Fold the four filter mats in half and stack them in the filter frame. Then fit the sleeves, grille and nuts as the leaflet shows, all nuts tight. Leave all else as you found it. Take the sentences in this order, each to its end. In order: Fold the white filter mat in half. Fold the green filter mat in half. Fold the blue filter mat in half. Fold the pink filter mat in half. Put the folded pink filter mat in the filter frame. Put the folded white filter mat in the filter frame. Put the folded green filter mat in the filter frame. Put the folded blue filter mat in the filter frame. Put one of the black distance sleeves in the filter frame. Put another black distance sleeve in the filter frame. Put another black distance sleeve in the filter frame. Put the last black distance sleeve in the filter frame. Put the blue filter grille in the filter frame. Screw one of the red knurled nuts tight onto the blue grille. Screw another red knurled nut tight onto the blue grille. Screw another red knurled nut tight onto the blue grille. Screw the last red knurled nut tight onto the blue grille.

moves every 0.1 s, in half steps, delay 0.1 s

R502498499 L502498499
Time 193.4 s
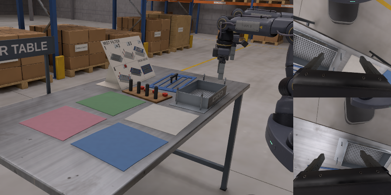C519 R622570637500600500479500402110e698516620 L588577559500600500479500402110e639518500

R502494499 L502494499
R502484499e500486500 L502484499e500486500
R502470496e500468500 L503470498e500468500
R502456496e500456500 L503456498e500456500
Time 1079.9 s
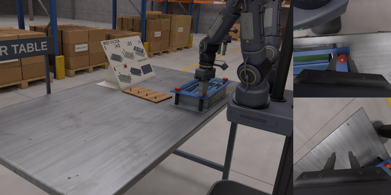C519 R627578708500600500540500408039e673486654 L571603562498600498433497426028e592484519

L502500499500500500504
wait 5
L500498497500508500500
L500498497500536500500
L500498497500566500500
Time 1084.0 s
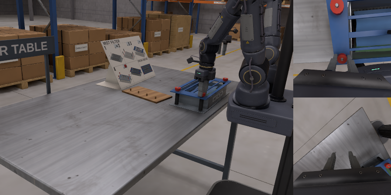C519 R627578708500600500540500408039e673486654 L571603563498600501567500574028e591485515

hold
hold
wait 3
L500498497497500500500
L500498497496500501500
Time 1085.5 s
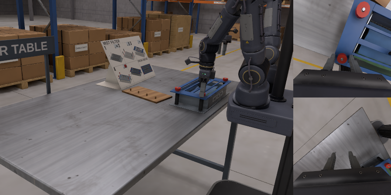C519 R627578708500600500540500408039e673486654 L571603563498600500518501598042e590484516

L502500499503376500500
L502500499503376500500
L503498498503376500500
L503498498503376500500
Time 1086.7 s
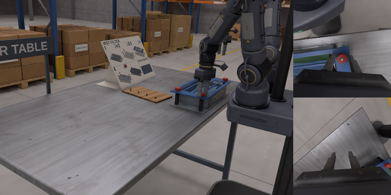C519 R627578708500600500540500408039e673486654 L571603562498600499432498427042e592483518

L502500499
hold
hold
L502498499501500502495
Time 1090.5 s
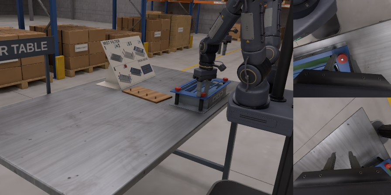C519 R627578708500600500540500408039e673486654 L571603563498600500419499442042e592484518

hold
L500498497500498500500
L500498497500496500500
L502498499
hold
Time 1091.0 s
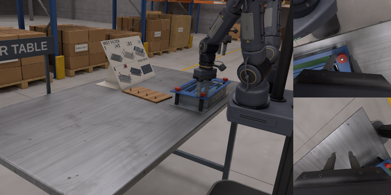C519 R627578708500600500540500408039e673486654 L571603563498600500420499441042e592484518

L503500498
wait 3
L502498499500500500495
hold
L502498499500500500495
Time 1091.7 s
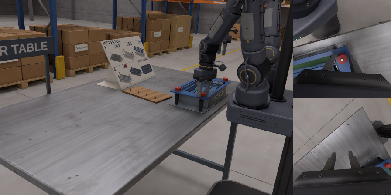C519 R627578708500600500540500408039e673486654 L571603563498600500420499441042e592484518

hold
L502500499501500502495
hold
L500500497500500500495
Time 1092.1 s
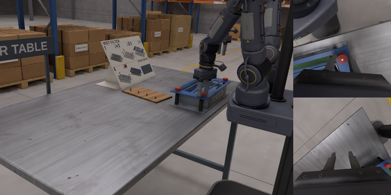C519 R627578708500600500540500408039e673486654 L571603563498600500420498441037e592484518

hold
L502498499500500500495
hold
L503498498500500500495
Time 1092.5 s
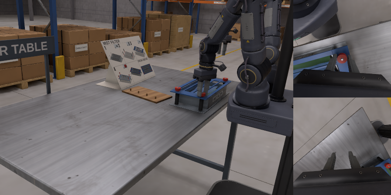C519 R627578708500600500540500408039e673486654 L571603563498600500420498441032e592484518

hold
L503500498500500500495
hold
L502500499500500500495
hold
L502500499500500500504
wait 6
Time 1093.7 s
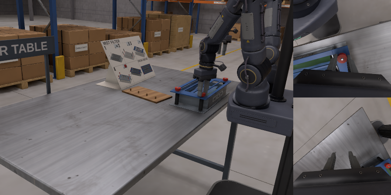C519 R627578708500600500540500408039e673486654 L571603563498600500420498440028e592484518

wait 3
L500498497500506500500
L500498497500514500500
L500500497500520500500
L502500499500524500500
L502498499498524501500
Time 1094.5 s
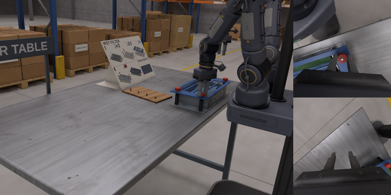C519 R627578708500600500540500408039e673486654 L571603563498600500416499446029e592484517

L502498499498524501504
L502498499500524500500
L502500499500524500500
L502500499500524500500
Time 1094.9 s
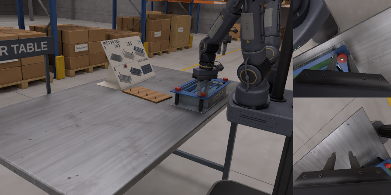C519 R627578708500600500540500408039e673486654 L571603563498600500408499460029e592484517

L502500499500492500504
hold
hold
hold
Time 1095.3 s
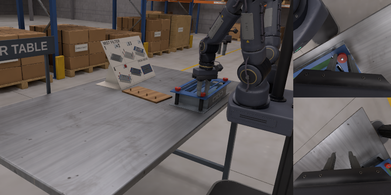C519 R627578708500600500540500408039e673486654 L571603563499600500408499461030e592484518

hold
L502500499500500500513
hold
hold
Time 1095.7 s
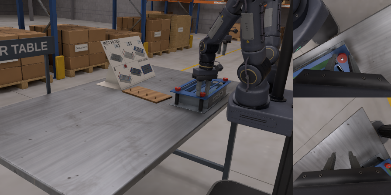C519 R627578708500600500540500408039e673486654 L571603563499600500408499461042e592484518

hold
hold
L500498497501476502500
L502498496501456502500
L503498498500466500500
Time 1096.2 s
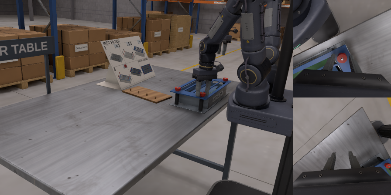C519 R627578708500600500540500408039e673486654 L571603563498600500413498451042e592484518

hold
hold
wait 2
L502500499500500500460
L502500499500500500460
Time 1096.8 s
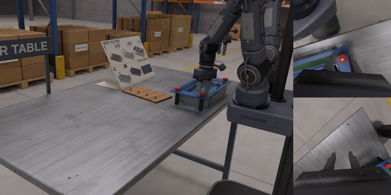C519 R627578708500600500540500408039e673486654 L571603563498600500418498443042e592484518

L502500499501500502460
hold
hold
L500498497500500500470
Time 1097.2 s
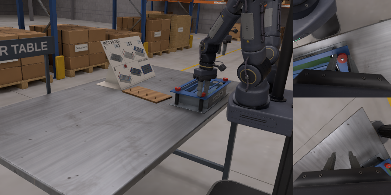C519 R627578708500600500540500408039e673486654 L571603563498600500418498443028e592484518

hold
hold
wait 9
L503498498500506500500
L503498498500514500500
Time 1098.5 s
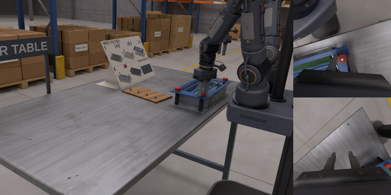C519 R627578708500600500540500408039e673486654 L571603563498600500418498442028e592484518

L503498498499522498500
L502498499499522498500
L502498499500516500500
L500498500500512500500
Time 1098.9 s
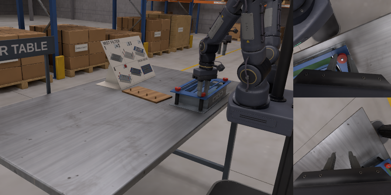C519 R627578708500600500540500408039e673486654 L571603562499600500412499452028e592484517

L502498499500510500500
L500498500498510501500
L502498499500510503500
L502498499501510502500
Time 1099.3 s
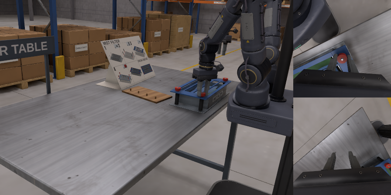C519 R627578708500600500540500408039e673486654 L571603562499600500410499457029e592484518

L502498499500510500500
L502500499500510500500
L502500499500498500500
hold
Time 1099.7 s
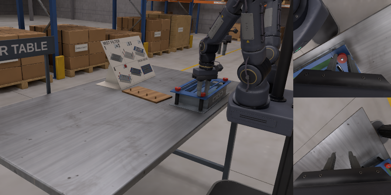C519 R627578708500600500540500408039e673486654 L571603563499600500408499462029e592484517

hold
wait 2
L502500499501498502514
hold
hold
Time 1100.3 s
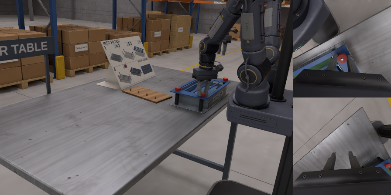C519 R627578708500600500540500408039e673486654 L571603563498600500409499459029e592484517

hold
hold
hold
hold
L500480497
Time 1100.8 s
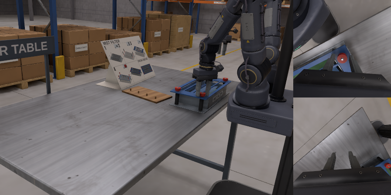C519 R627578708500600500540500408039e673486654 L571603563498600501409499459043e592484517

L500462497500500500503
L502452499
L500452497500502500509
L491454489499508498500
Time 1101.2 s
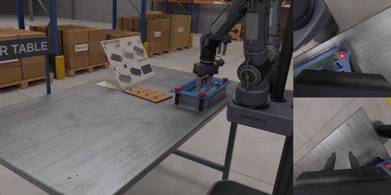C519 R627578708500600500540500408039e673486654 L571596563498600501409499459043e597483513

L480456481499514498515
L465460469499522498500
L454462458499530498505
L448468454499532498500
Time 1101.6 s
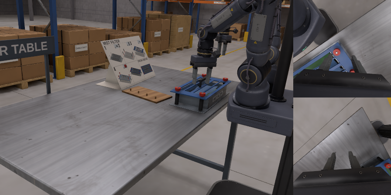C519 R627578708500600500540500408039e673486654 L566587558499600500404499471063e604484507

L446470454499534498505
L447476453500532500500
L447478453500530500504
L447480455500528500500
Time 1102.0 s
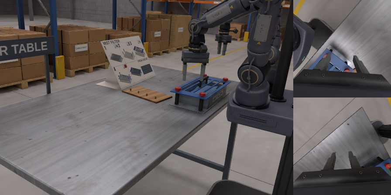C519 R627578708500600500540500408039e673486654 L554581548500600500400500494072e607484506

L447482455498528501503
L449486458498526501500
L451488457500524500503
L453492460500522500500
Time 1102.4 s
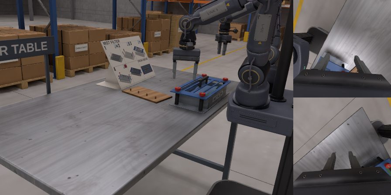C519 R627578708500600500540500408039e673486654 L543578540501600500401501513078e605484507

L456494463500520503500
L462496469500518503500
L470496475500514500500
L482498484500508500500
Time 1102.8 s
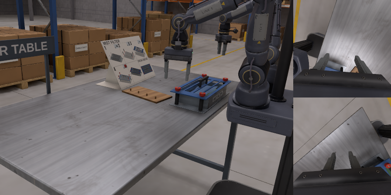C519 R627578708500600500540500408039e673486654 L534577532500600500404500527078e601483510

L494498492500502500503
hold
hold
L503500500
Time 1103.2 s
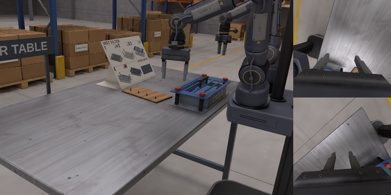C519 R627578708500600500540500408039e673486654 L532577531501600500404501529078e599483510

hold
hold
hold
hold
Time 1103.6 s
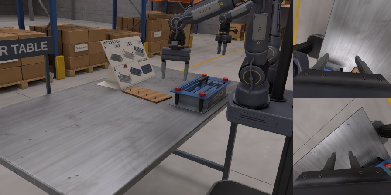C519 R627578708500600500540500408039e673486654 L532577531501600500404501529081e599484510

hold
hold
hold
hold
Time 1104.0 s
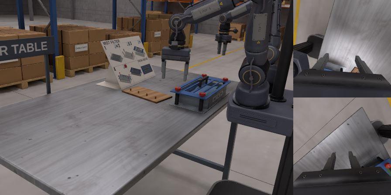C519 R627578708500600500540500408039e673486654 L532577531501600500404501529081e599483510

done
